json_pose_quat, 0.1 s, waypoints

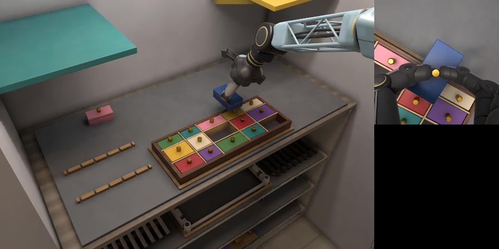R 775 -186 128, 47 1 -88, 17 -98 8, 9, tips 0 -19 156, 30 123 158, 0 13 159, -30 126 156. Camera 316 611 793, 46 -58 -67, -78 -63 0
{"arm": {"position": [0.775, -0.186, 0.128], "rotation": [0.017, 0.966, 0.094, 0.241], "gripper": 0.009, "thumb": [0.000, -0.019, 0.156], "index": [0.030, 0.123, 0.158], "middle": [0.000, 0.013, 0.159], "ring": [-0.030, 0.126, 0.156]}}

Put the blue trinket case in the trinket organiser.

{"arm": {"position": [0.764, -0.167, 0.128], "rotation": [-0.012, 0.947, 0.210, 0.242], "gripper": 0.000, "thumb": [0.000, -0.009, 0.152], "index": [0.030, 0.127, 0.155], "middle": [0.000, -0.004, 0.149], "ring": [-0.030, 0.126, 0.155]}}
